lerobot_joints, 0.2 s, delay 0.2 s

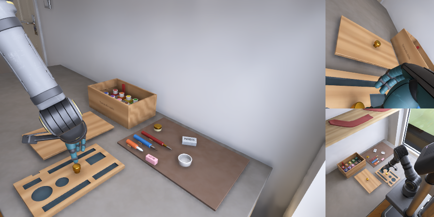R joints -7 32 -31 130 -91 -50 34, 394 -32 66, 1 0 -100, 66 75 1, 36, tips 12 15 105, 18 63 105, 3 64 105. Torso joints 574. Base. Camera 184 -491 472, 70 55 -46, 65 -76 9
{"j1.pos": -6.6, "j2.pos": 32.3, "j3.pos": -31.1, "j4.pos": 130.5, "j5.pos": -91.0, "j6.pos": -49.7, "j7.pos": 33.8, "grip.pos": 45, "thumb_x.pos": 12.4, "thumb_y.pos": 15.0, "thumb_z.pos": 104.7, "index_x.pos": 18.1, "index_y.pos": 63.5, "index_z.pos": 105.0, "middle_x.pos": 3.1, "middle_y.pos": 63.6, "middle_z.pos": 105.4, "t1.pos": 573.7, "forward.pos": 0.0, "left.pos": 0.0, "turn_left.pos": 0.0}

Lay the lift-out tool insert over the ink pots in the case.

{"j1.pos": -4.3, "j2.pos": 34.5, "j3.pos": -31.1, "j4.pos": 131.7, "j5.pos": -89.4, "j6.pos": -51.1, "j7.pos": 29.1, "grip.pos": 45, "thumb_x.pos": 12.5, "thumb_y.pos": 15.3, "thumb_z.pos": 104.7, "index_x.pos": 18.1, "index_y.pos": 63.5, "index_z.pos": 105.0, "middle_x.pos": 3.2, "middle_y.pos": 63.7, "middle_z.pos": 105.4, "t1.pos": 573.7, "forward.pos": -0.2, "left.pos": 0.1, "turn_left.pos": 0.0}
